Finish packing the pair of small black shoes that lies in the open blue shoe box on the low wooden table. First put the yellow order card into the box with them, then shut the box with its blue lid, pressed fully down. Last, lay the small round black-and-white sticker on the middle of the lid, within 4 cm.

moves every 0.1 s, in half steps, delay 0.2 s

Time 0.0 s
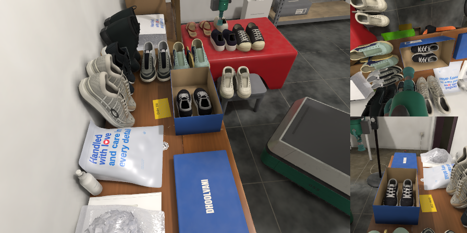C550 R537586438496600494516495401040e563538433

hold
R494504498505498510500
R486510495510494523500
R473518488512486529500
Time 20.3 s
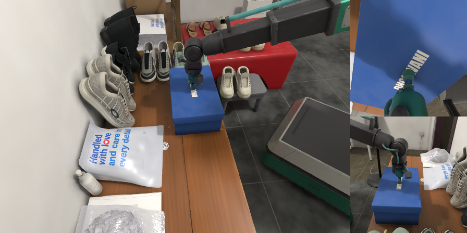C550 R510642408500600500570500571040e534586406

R488460477503496538500
R475452458503496538500
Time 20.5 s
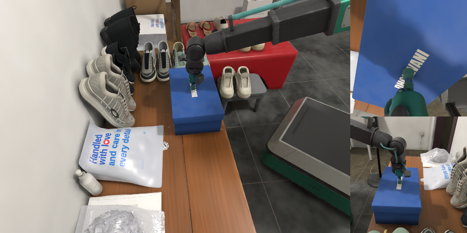C550 R510639408488599501569508572040e540584405

R466462440503498540500
R459480431501498540500
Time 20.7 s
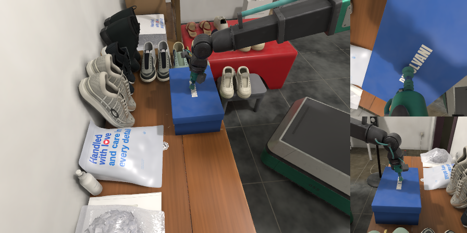C550 R508634403474597502567516573040e544581401

R455492427501496540500
R455498429499494538500
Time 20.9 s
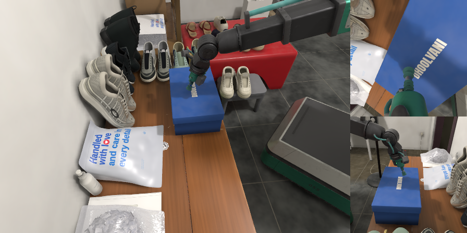C550 R504632397463593502564524573040e546580397

R457500427493494537500
R457500427488494531500
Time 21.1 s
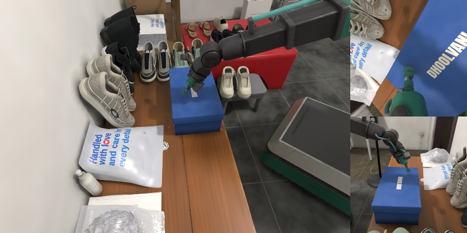C550 R498631387447585501557535575040e548583388

R457500429490494505500
R457502427494494478500
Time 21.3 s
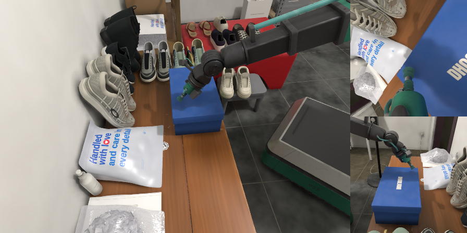C550 R493631379437578496551544574040e548586383

R457508427500494466500
R459516429503496462500
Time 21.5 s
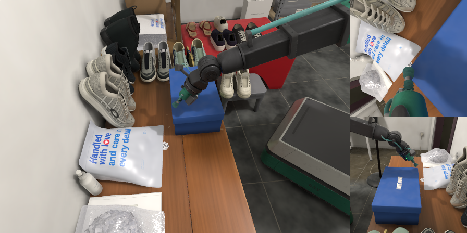C550 R489631371443582493552542574040e540585377

R462534439505496462500
R468554450505496462500
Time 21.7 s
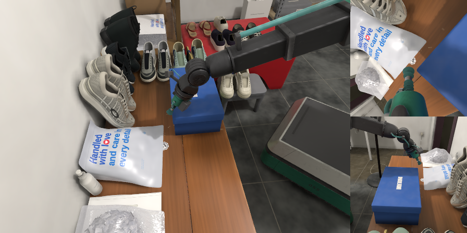C550 R484633363455589494556533576040e530583370

R480570467505496462500
R491574481507496461500
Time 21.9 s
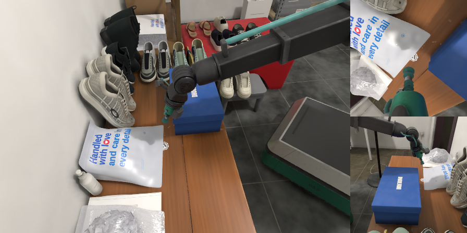C550 R480639358469595495559523577040e519586364

R497558492507498463500
R498540498505498464500
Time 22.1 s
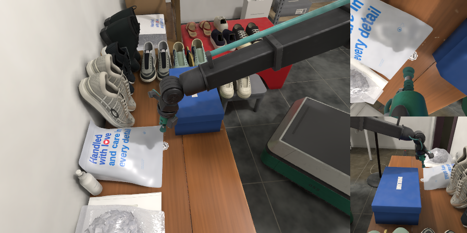C550 R479647355483598497561513578040e511592361

R500518502502498478500
hold
